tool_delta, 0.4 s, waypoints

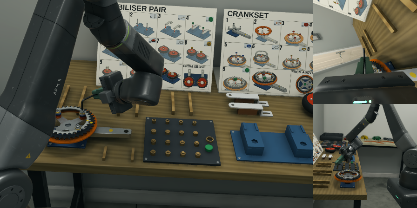R -143 630 940, -64 48 60, 35 88 -33, 4. Base. Camera 737, 3 57 82, 100 -5 0

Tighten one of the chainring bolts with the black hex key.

R499503497500503502496 B500500500
